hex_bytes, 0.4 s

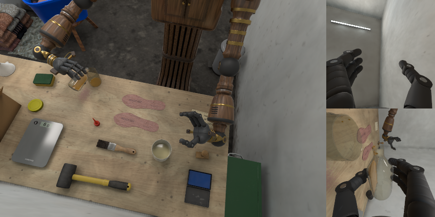R -363 789 517, 85 16 -49, 19 -98 1, 48, tips 0 -34 144, 23 26 146, 0 31 146, -23 31 146. L 117 698 239, -76 -64 0, -17 19 -97, 88, tips 0 54 145, 23 -52 146, 0 -51 147, -23 -52 147. Camera 936, 4 91 42, 100 -4 0

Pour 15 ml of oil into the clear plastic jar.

8107FF7F27FE807804BD98008008008008008008008008008008008008057F680A8028017FE4D5800800800800800800800800800800800800
